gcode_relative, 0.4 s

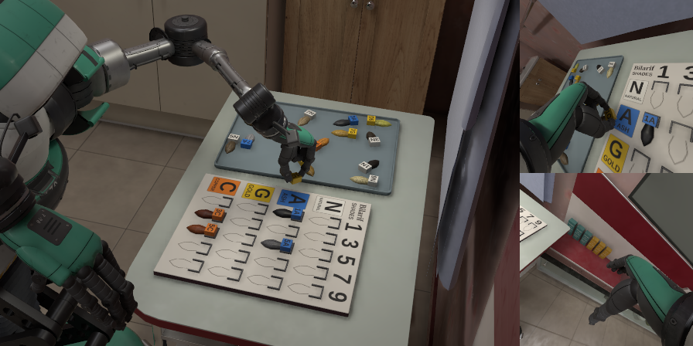R 420 -350 329, 0 0 -100, 100 0 0, 96, tips 15 -12 123, 21 106 124, 4 106 125, -13 107 122, -28 104 102. L 553 282 64, -2 -3 -100, -66 -75 4, 8, tips 15 -30 124, 15 -63 125, 7 -44 64, -10 -41 57, -22 -41 51. Base. Camera 752 -830 950, -19 76 -62, 97 26 2

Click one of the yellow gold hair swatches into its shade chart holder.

T2 G91 G1 X-41.6 Y-53.5 Z-9.8 A-2.2 B1.9 C29.2 S0.0
T2 M100 (middle) -0.9 -0.9 -1.5
T2 M100 (ring) 0.2 -1.2 -0.7
T2 M100 (little) -0.8 -1.8 -0.5
